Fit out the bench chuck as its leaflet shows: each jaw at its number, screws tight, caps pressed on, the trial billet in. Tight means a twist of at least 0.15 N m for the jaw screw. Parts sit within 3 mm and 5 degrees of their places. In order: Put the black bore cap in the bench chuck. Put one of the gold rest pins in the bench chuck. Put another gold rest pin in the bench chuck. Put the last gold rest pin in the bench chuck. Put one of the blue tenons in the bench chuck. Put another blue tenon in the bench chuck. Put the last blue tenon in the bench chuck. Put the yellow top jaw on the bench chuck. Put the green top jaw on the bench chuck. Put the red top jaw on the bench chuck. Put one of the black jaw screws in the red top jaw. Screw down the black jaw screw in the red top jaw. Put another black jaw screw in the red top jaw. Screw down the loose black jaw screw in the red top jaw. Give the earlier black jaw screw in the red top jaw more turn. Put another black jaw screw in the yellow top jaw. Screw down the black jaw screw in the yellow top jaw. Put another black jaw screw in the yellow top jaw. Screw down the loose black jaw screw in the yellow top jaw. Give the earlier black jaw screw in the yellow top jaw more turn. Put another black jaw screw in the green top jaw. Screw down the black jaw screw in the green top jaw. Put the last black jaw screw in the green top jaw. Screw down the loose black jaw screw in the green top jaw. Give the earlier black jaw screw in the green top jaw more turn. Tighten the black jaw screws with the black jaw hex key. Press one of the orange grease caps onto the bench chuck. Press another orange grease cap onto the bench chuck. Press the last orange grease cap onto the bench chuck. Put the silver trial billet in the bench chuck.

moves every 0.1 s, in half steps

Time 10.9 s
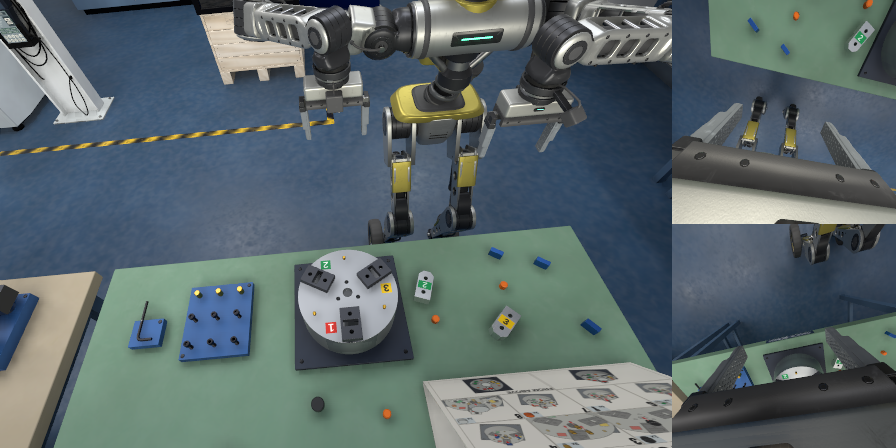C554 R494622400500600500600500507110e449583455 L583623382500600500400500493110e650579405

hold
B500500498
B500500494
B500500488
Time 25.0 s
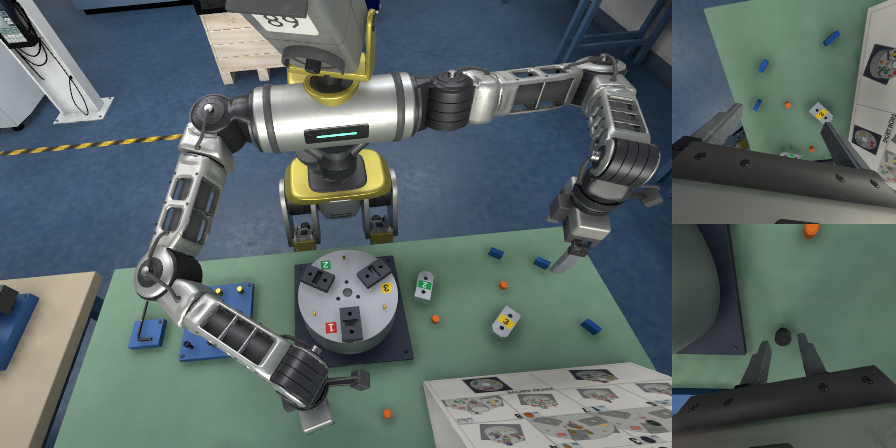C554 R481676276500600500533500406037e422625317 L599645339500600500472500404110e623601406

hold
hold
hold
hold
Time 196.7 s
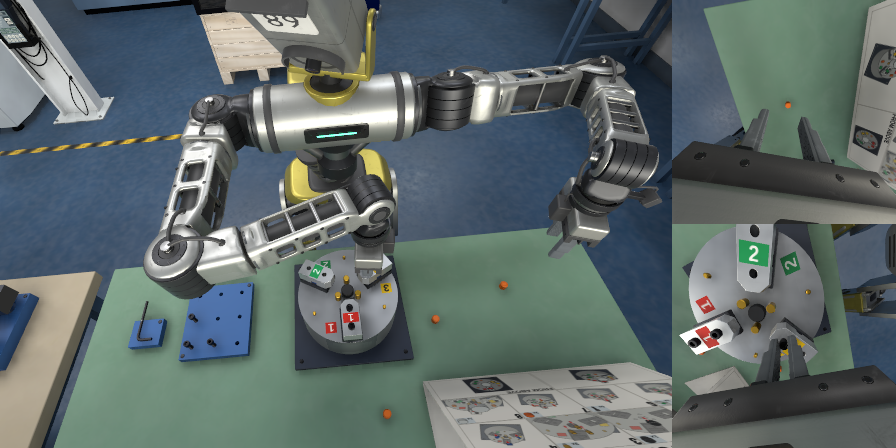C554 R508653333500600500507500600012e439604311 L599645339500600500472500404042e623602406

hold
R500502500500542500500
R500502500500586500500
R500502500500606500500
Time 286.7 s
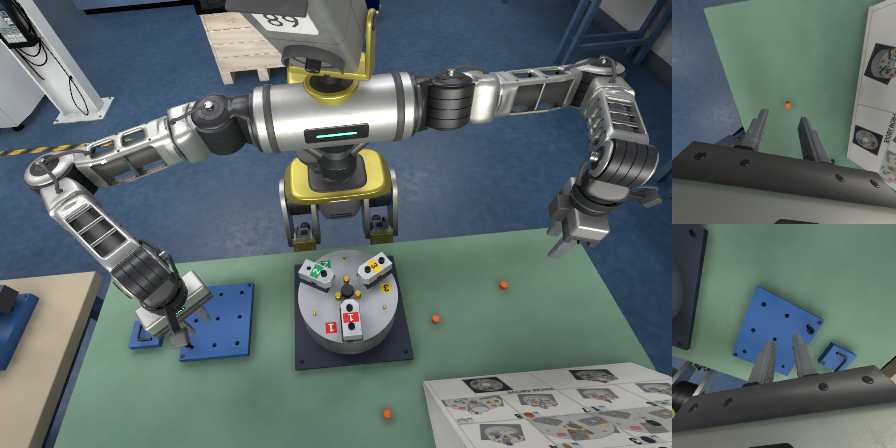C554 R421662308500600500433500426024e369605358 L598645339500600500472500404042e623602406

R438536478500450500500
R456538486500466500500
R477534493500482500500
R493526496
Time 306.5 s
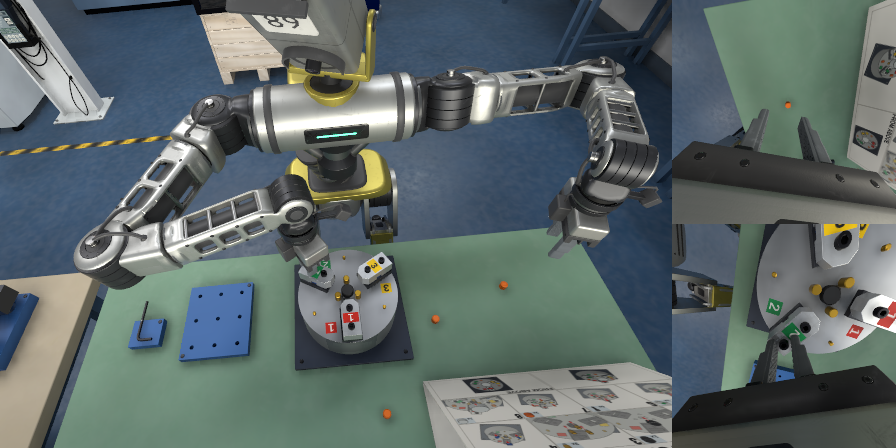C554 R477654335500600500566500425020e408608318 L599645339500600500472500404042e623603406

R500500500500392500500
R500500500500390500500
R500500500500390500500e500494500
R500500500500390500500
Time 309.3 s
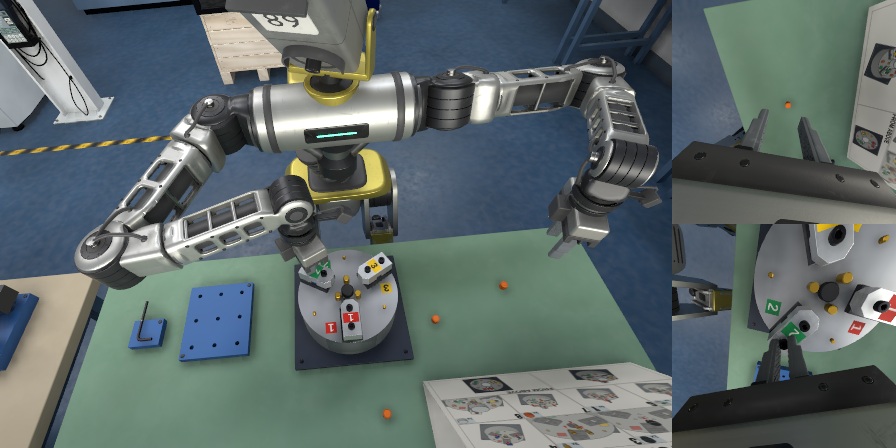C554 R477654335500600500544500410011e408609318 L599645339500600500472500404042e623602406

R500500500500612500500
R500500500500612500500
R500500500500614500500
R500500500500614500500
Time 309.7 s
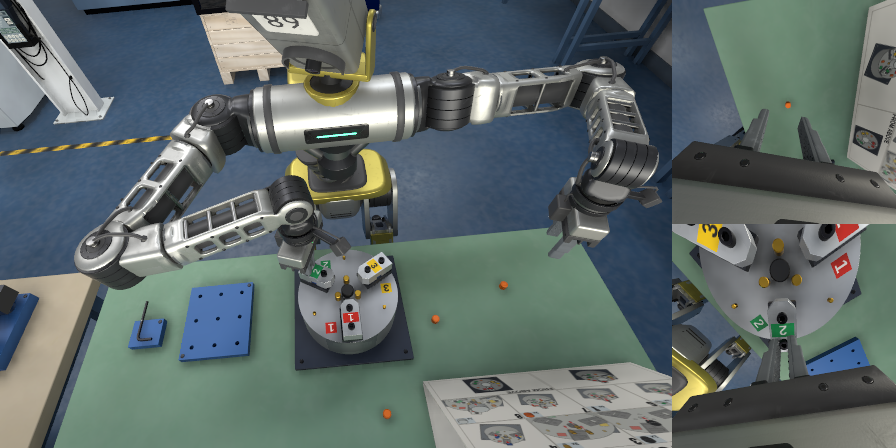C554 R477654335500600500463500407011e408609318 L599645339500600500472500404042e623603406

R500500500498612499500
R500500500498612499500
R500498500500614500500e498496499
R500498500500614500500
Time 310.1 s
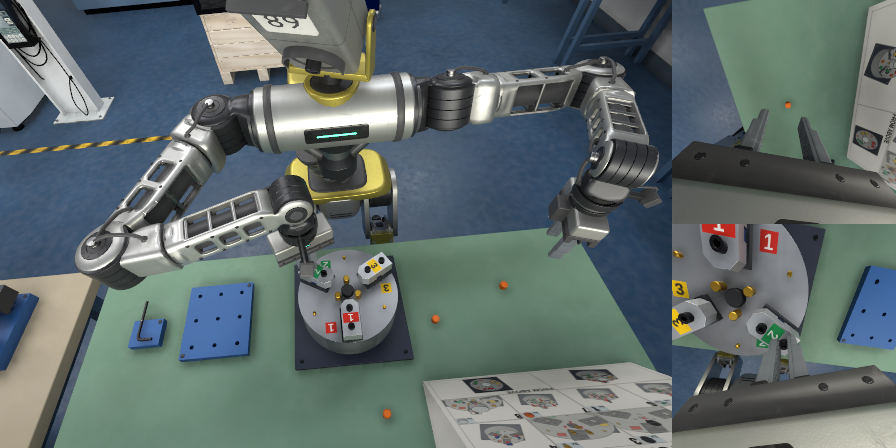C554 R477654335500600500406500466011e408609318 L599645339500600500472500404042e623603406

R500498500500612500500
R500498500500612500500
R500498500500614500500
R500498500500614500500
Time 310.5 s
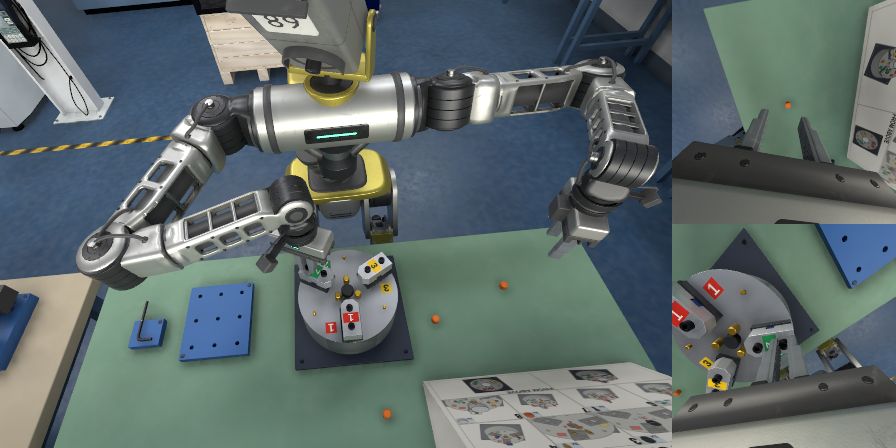C554 R477654335500600500412500547011e408609318 L599645339500600500472500404042e623603406

R500498500500606500500
R500498500500566500500
R500498500500524500500
hold
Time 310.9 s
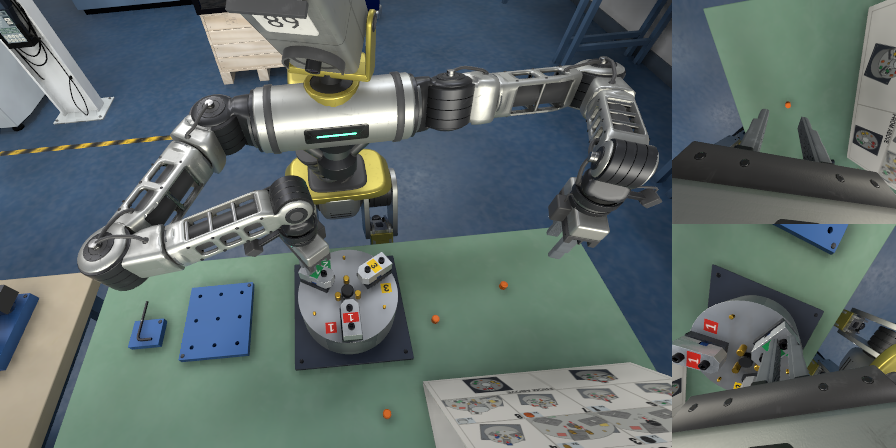C554 R477654335500600500437500577011e408610318 L599645339500600500472500404042e623603406

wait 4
R500496500
hold
hold
R500496500500500500510
R500496500500500500508
hold
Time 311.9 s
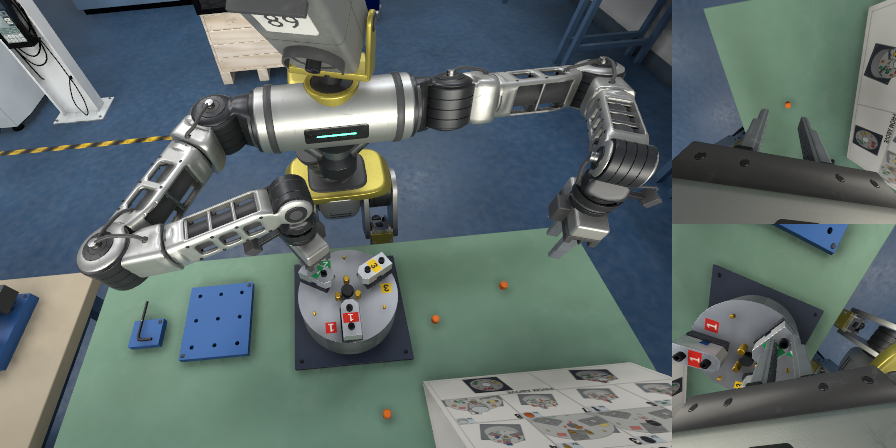C554 R477653335500600500437500577019e408610318 L599645339500600500472500404042e623603406

hold
R500500500500476500500
R500500500500436500500e498492499
R500500500500408500500
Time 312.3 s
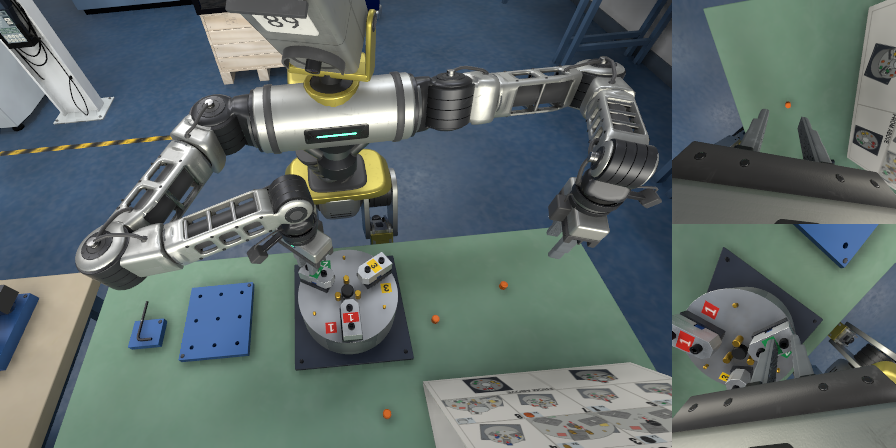C554 R477653335500600500416500555019e408609318 L599645339500600500472500404042e623603406

R500500500500398500500
R500500500500396500500
R500500500500396500500
R500500500500396500500
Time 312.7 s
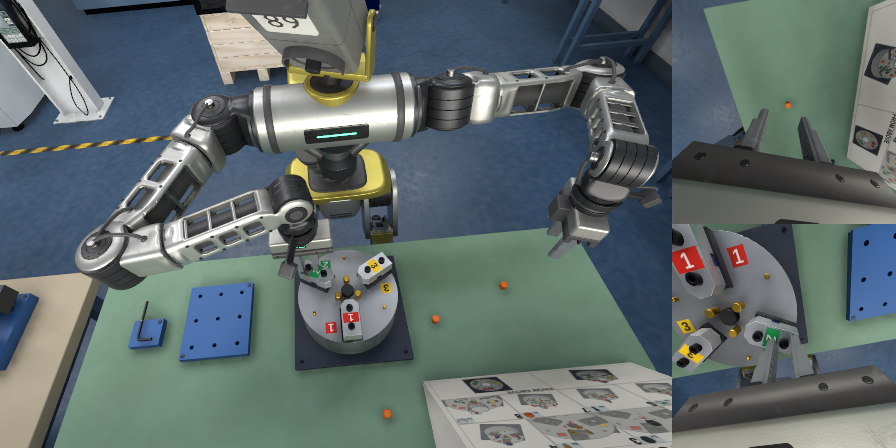C554 R477653335500600500402500481019e408609318 L599645339500600500472500404042e623603406

R500500500500396500500
R501500498500396500500
R500500500500396500500
R500500500500396500500
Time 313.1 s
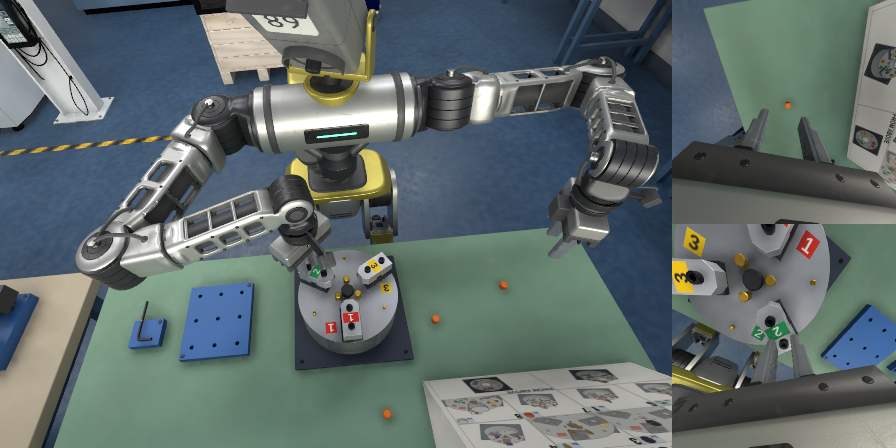C554 R477653335500600500443500418019e408609318 L599645339500600500472500404042e623603406

R500500500500396500500e498492499
R500500500500396500500
R500500500500396500500
R500500500500396500500
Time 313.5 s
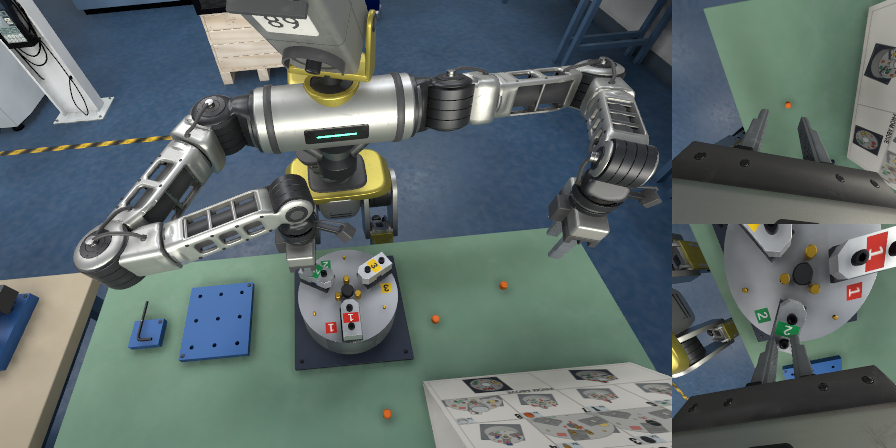C554 R477653335500600500516500401019e408608318 L599645339500600500472500404042e623603406

R500500500500396500500
R500500500500396500500
R500500500502396501500
R500500500502396501500
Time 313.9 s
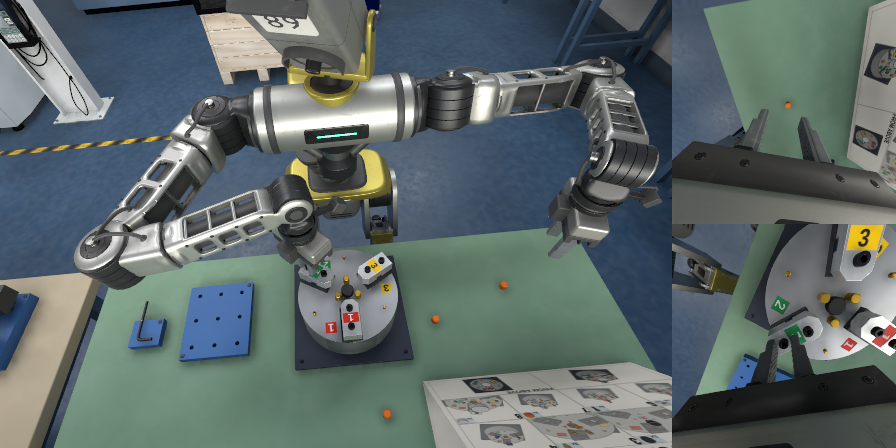C554 R477653335500600500580500441019e408608318 L599645339500600500472500404042e623603406

R500500500500396500500
R500500500500396500500
R500500500500396500500e500492500
R500500500500396500500
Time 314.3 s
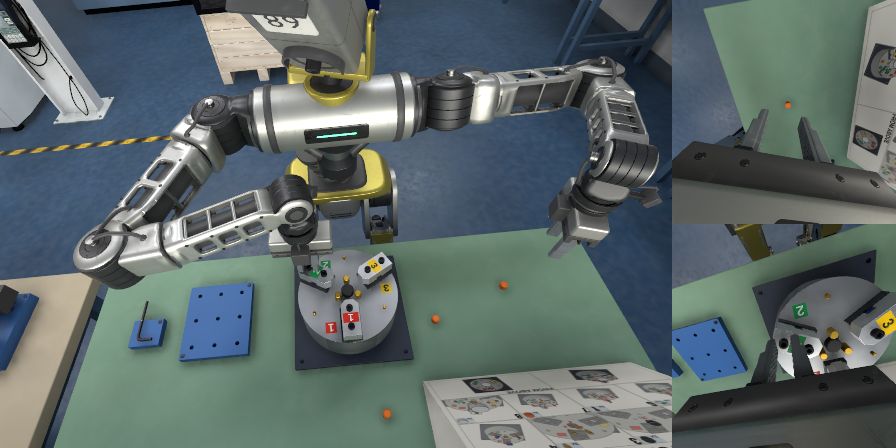C554 R478653335500600500599500514019e408608318 L599645339500600500472500404042e623603406

R500500500500396500500
R500502500500412500500
R500500500500438500500
R500500500500464500500
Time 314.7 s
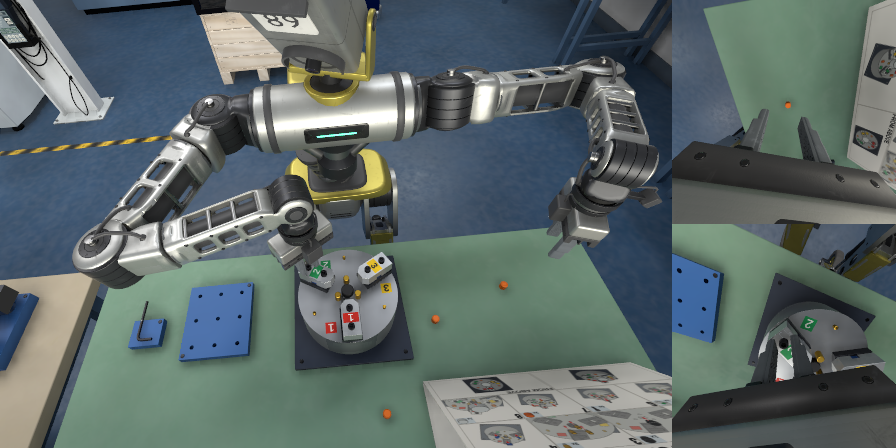C554 R478653335500600500576500565019e408608318 L599645339500600500472500404042e623602406

R500500500500484500500
hold
hold
R500500500500502500480
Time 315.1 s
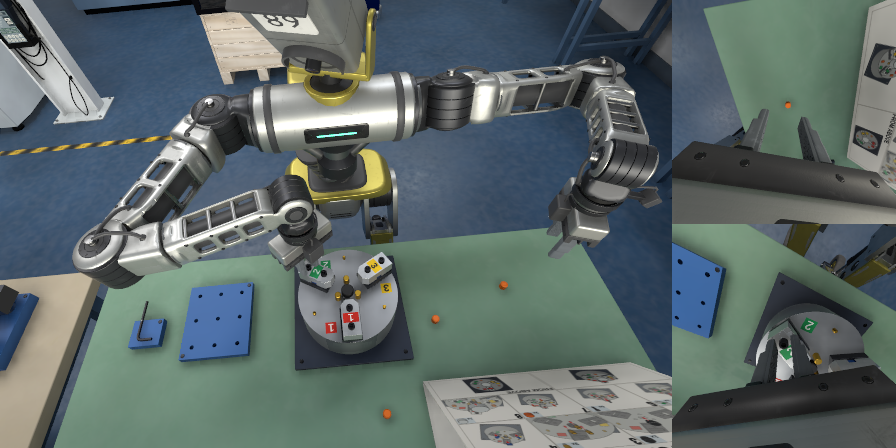C554 R478654335500600500574500568019e408608318 L599645339500600500472500404042e623602406

hold
R500500500500500500500
hold
R500500500500524500500
R500500500500566500500
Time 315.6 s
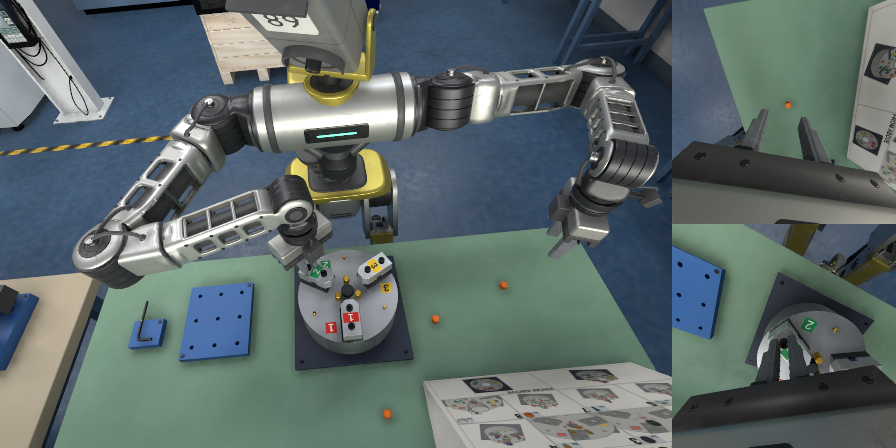C554 R477654335500600500578500562012e408608318 L599645339500600500472500404042e623602406

R500500500500596500500
R500500500500606500500
R500500500500606500500
R500500500500606500500e498494499
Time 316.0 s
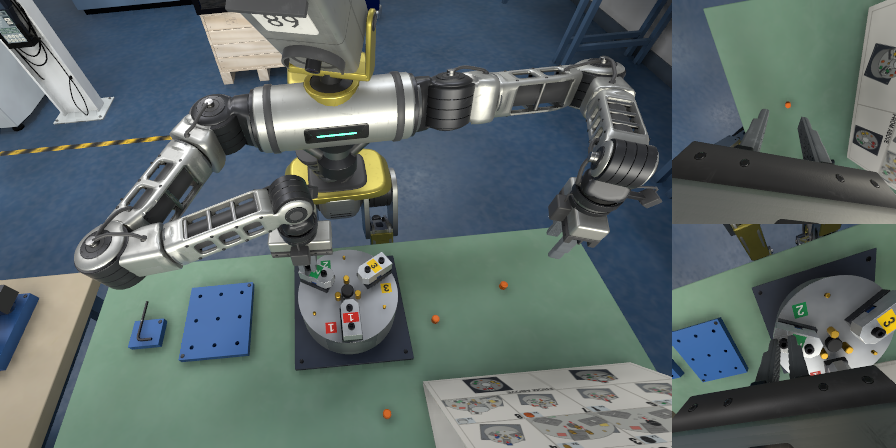C554 R477654335500600500600500493012e408609318 L599645339500600500472500404042e623602406

R500500500500608500500
R500500500500608500500
R500500500500608500500
R500500500500608500500
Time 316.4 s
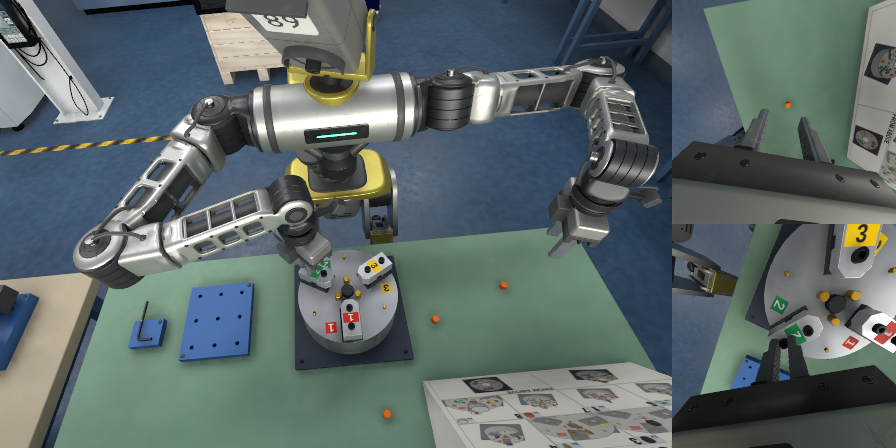C554 R477654335500600500565500424012e408608318 L599645339500600500472500404042e623602406

R500500500500608500500
R500500500500606500500
R500500500498606499500
R500500500498608499500
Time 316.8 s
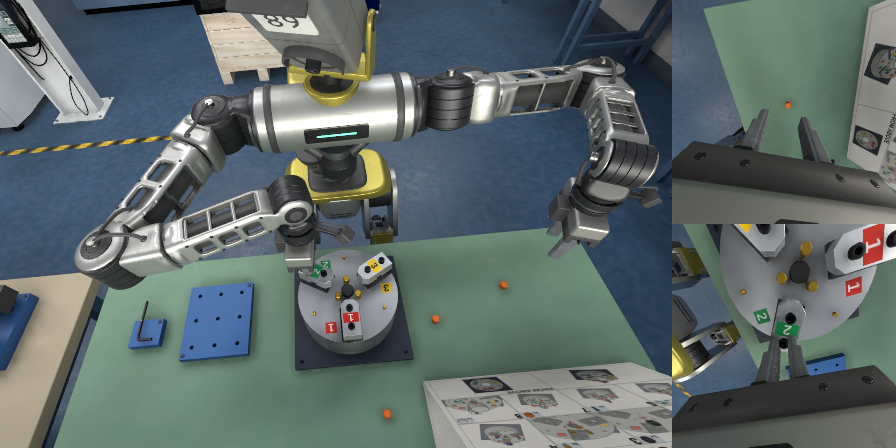C554 R477654335500600500491500400012e408609318 L599645339500600500472500404042e623602406

R501500498500608500500e498496499
R501500498500608500500
R501498498500608500500
R501498498500608500500
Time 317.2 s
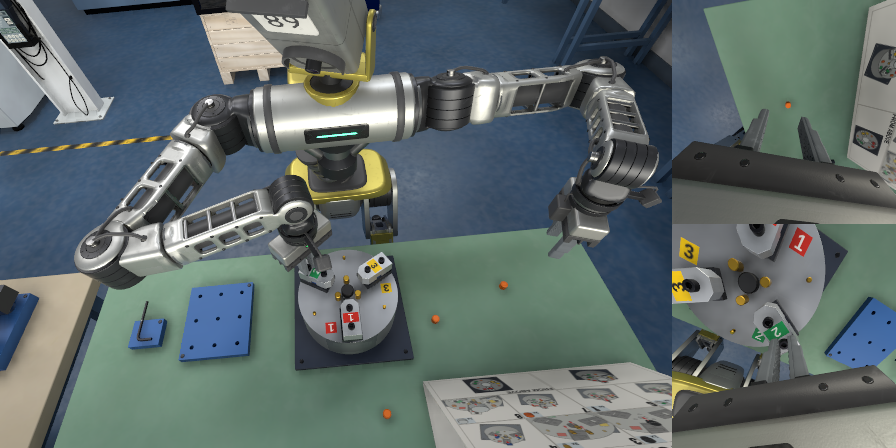C554 R477654335500600500422500437012e408609318 L599645339500600500472500404042e623603406

R500500500500608500500
R500500500500608500500
R500500500500606500500
R500500500500608500500
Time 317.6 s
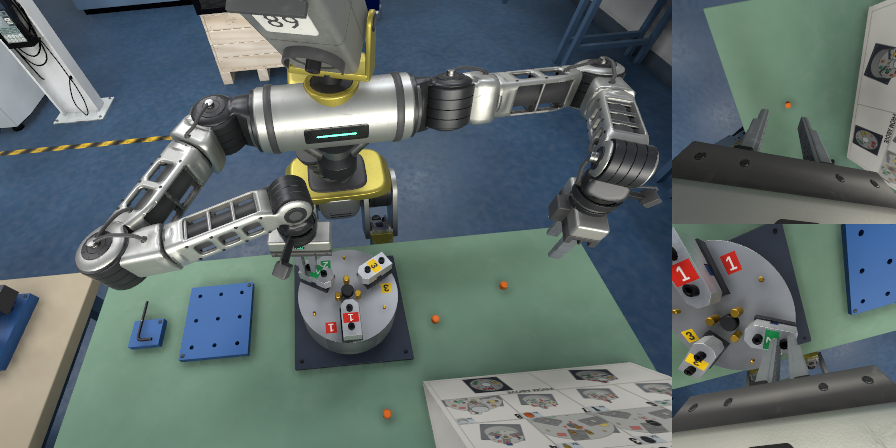C554 R477653335500600500401500511012e408609318 L598645339500600500472500404042e623603406

R500500500500608500500
R502500501500608500500e503496499
R502500501500584500500
R502500501500542500500
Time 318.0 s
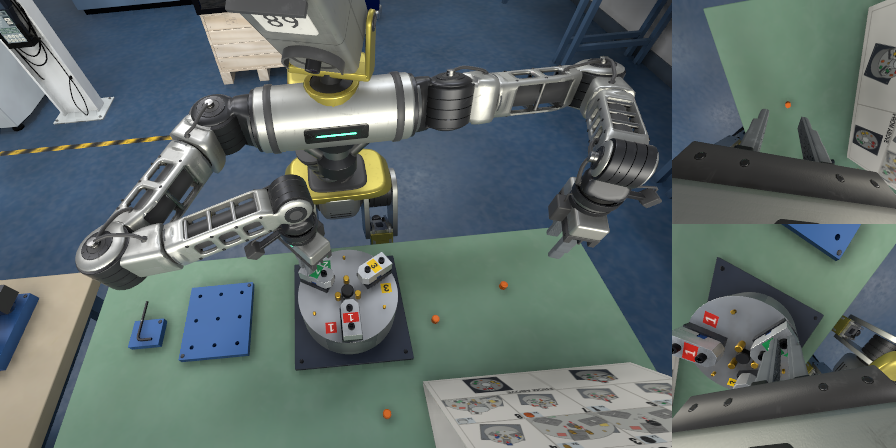C554 R477653335500600500433500575011e408609318 L598645339500600500472500404042e623602406

hold
hold
R500500500500500500510
R500500500500500500509
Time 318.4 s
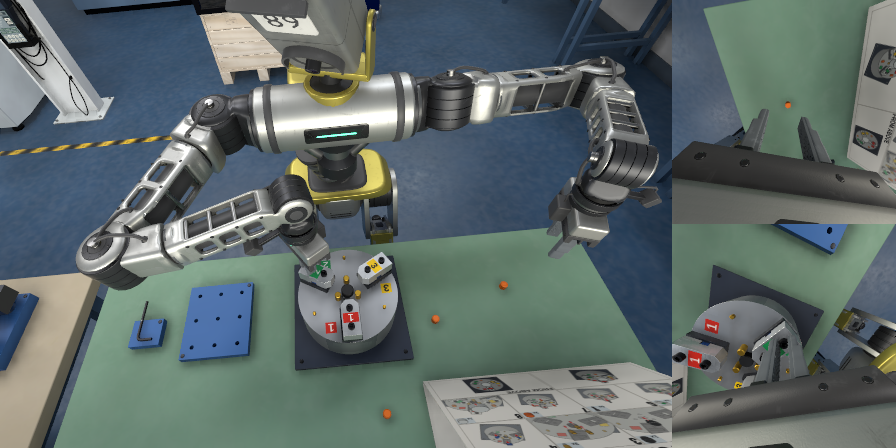C554 R477653335500600500437500578021e408609318 L598645339500600500472500404042e623603406

hold
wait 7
R500502500
hold
hold
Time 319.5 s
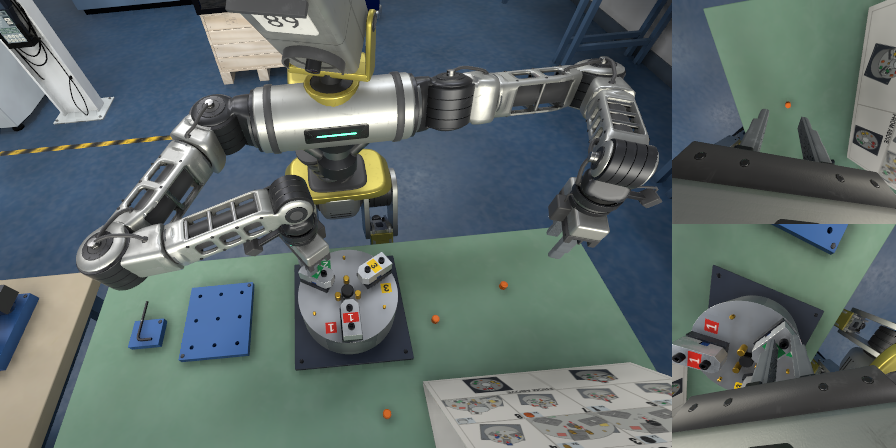C554 R477654335500600500437500578019e408609318 L599645339500600500472500404042e623603406

hold
R500494500500458500500
R500488500500416500500
R501488498500398500500
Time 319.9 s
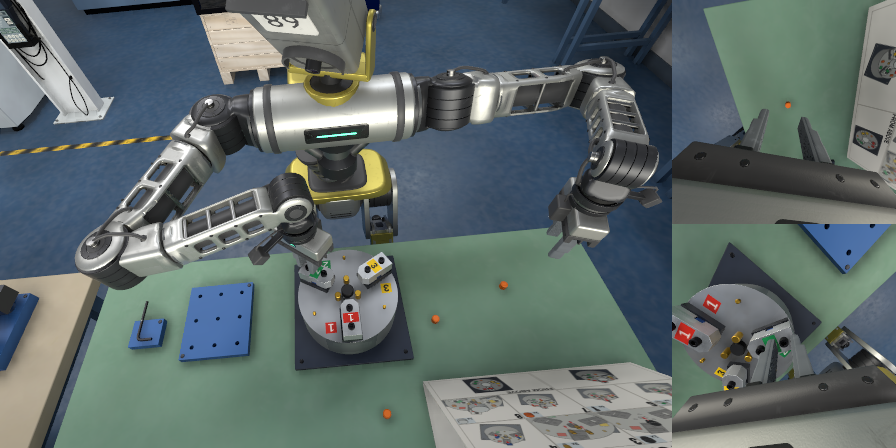C554 R477652335500600500412500548019e408609318 L599645339500600500472500404042e623603406

R501492498500396500500
R503496499500396500500
R507498498500396500500
R509500497500396500500
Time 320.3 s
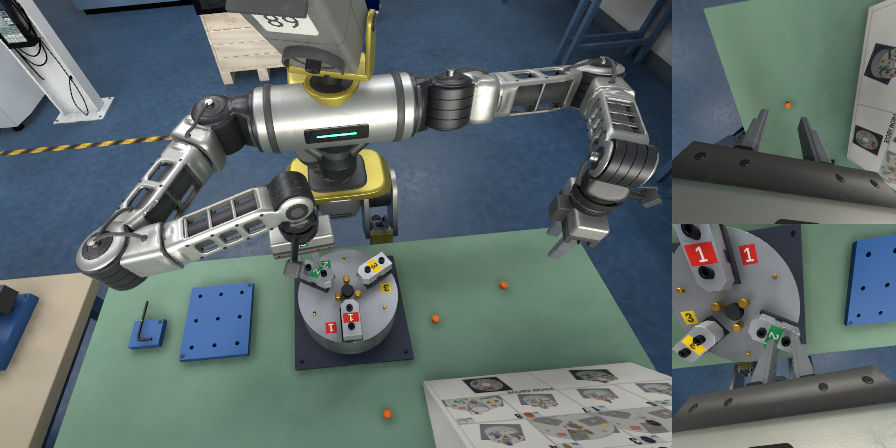C554 R478651335500600500404500473019e409608317 L599645339500600500472500404042e623603406

R510500495500398500500
R510500495500398500500
R513500494500396500500
R515500494500396500500e515492494
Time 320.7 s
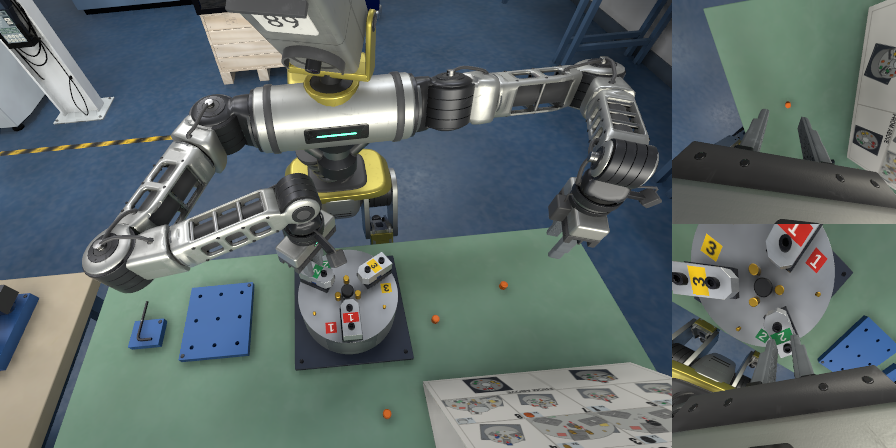C554 R481651333500600500450500414019e412609316 L599645339500600500472500404042e623603406

R513500494500398500500
R513500494500398500500
R513500494500396500500
R513500494500396500500
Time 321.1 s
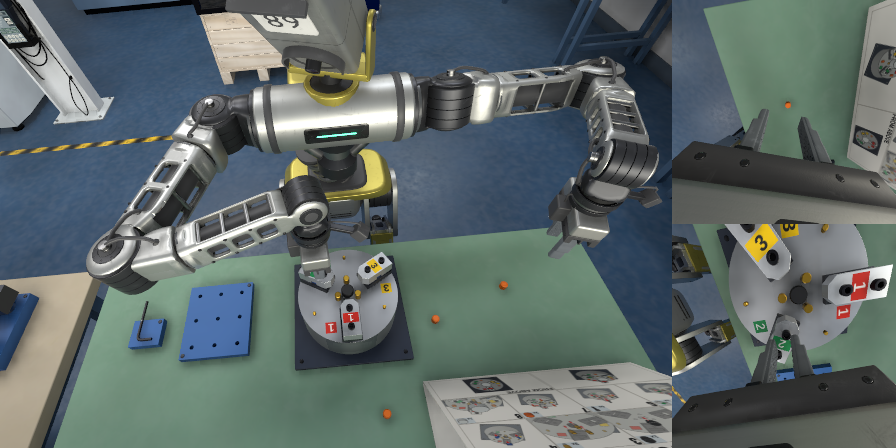C554 R484651332500600500524500403019e414608315 L599645339500600500472500404042e623603406

R510500495500396500500
R508500496500396500500
R508500496500396500500
R505504497500398500500
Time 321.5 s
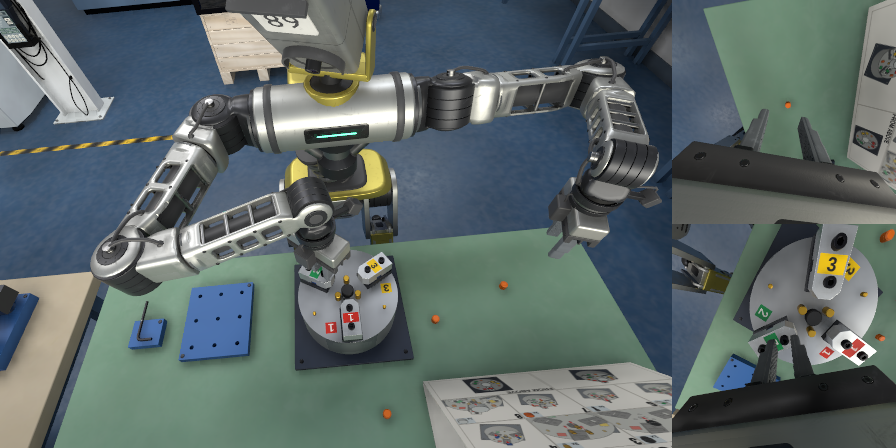C554 R485651331500600500584500447019e416608315 L599645339500600500472500404042e623603406

R503506499500398500500
R500508500500396500500
R500510500500400500500
R500510500500424500500
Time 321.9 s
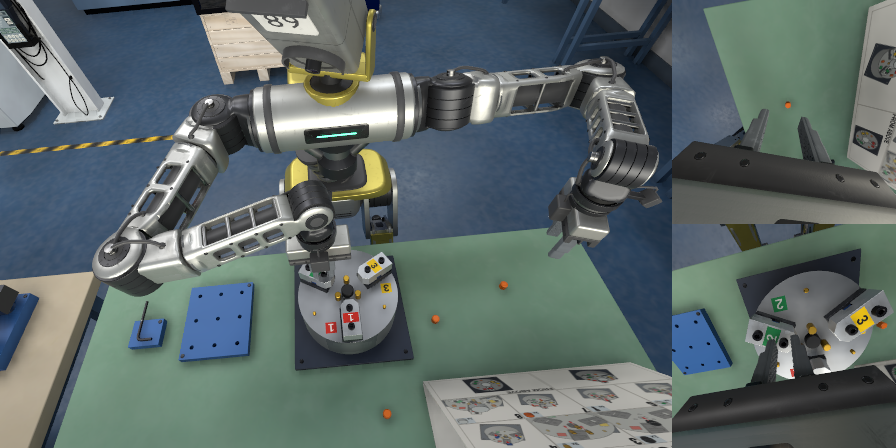C554 R486653331500600500599500517019e416609315 L599645339500600500472500404042e623603406

R500506500500452500480
R498502499499476502500
hold
hold
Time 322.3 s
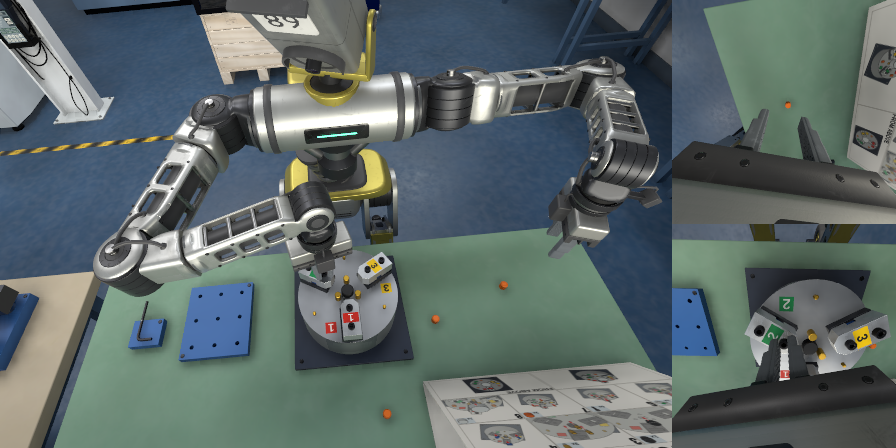C554 R486654331500600500595500532012e416609315 L599645339500600500472500404042e623603406

R500500500500508500500
R500500500500544500500
R500500500500584500500
R500500500500602500500
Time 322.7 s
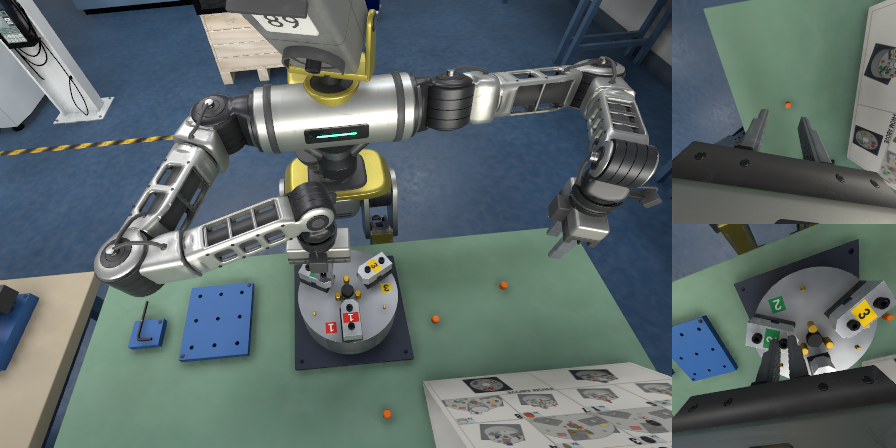C554 R486654331500600500600500491012e416609315 L599645339500600500472500404042e623603406

R500500500500606500500
R500500500500608500500
R500500500498608499500
R500500500498606499500
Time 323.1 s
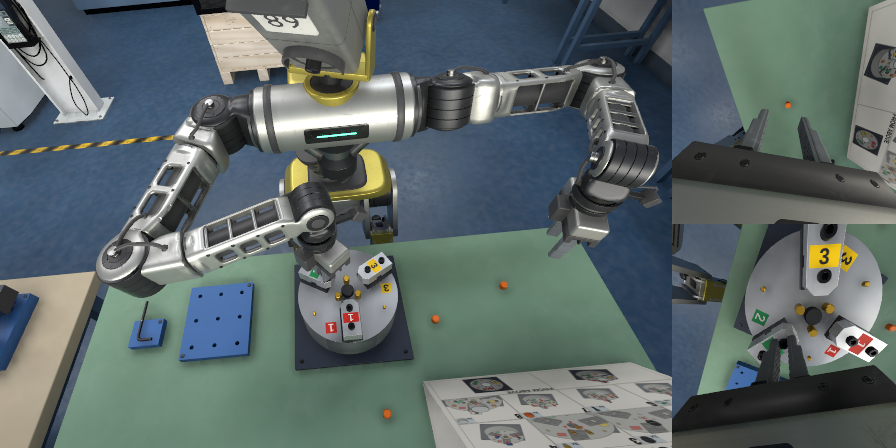C554 R485654331499600500563500423012e416610315 L599645339500600500472500404042e623603406

R500500500501606498500e497498501
R500500500501606498500
R500500500498608499500
R500500500498608499500
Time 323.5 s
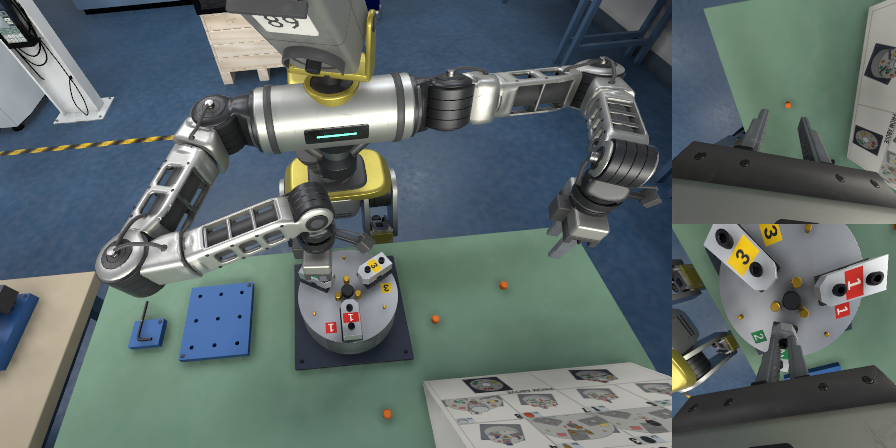C554 R485654331500600500489500401012e416611315 L599645339500600500472500404042e623603406

R500500500500606500500e496486499
R501500498500606500500e501474498
R501500498500608500500
R501500498500608500500
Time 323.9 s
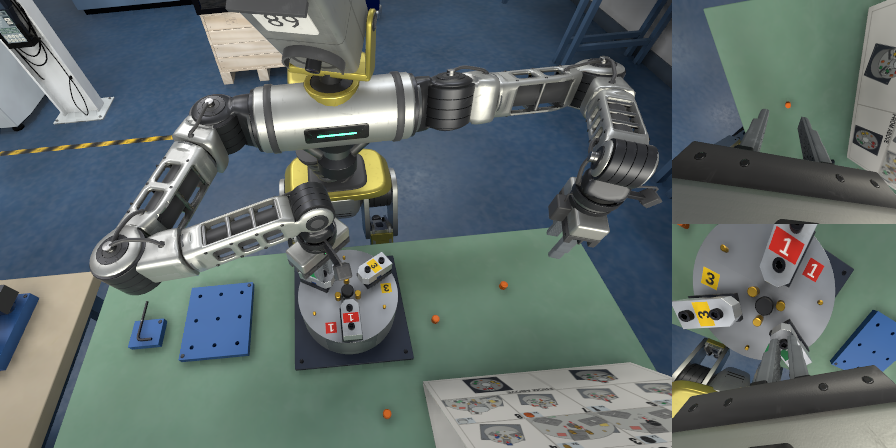C554 R486654331500600500422500438012e416608315 L599645339500600500472500404042e623602406

R500500500500608500500
R500500500500606500500
R500500500500606500500
R500500500500608500500e498494499
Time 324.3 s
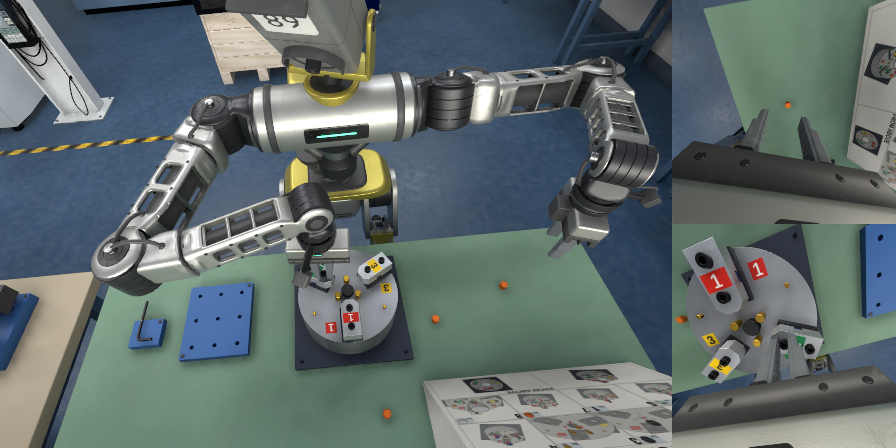C554 R486654331500600500401500511013e416609315 L598645339500600500472500404042e623602406

R500500500500608500500
R500500500500608500500
R500500500500600500500
R500500500500564500500
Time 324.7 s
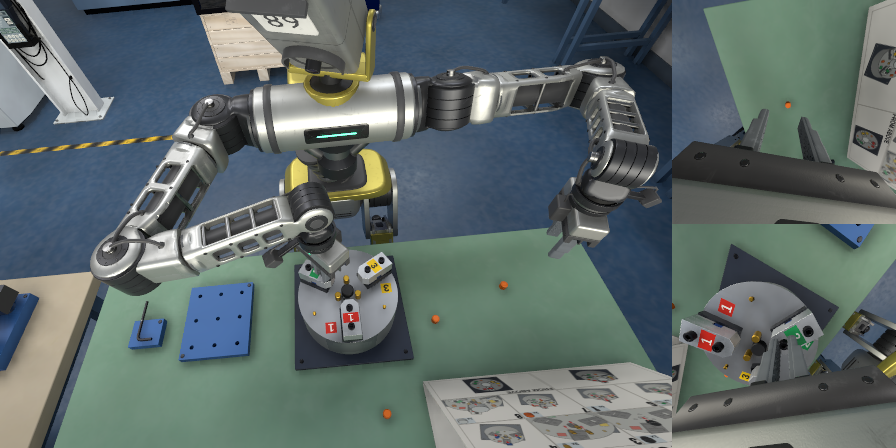C554 R485654331500600500434500575012e416608315 L598645339500600500472500404042e623603406

hold
hold
hold
R500500500500502500510
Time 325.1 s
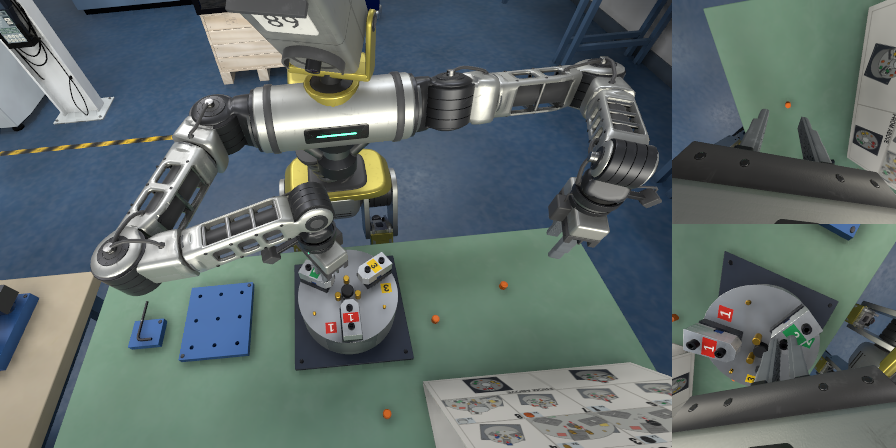C554 R485654331500600500437500578013e416608315 L599645339500600500472500404042e623603406

R500500500500502500508
R500500500500500500500
hold
hold
hold
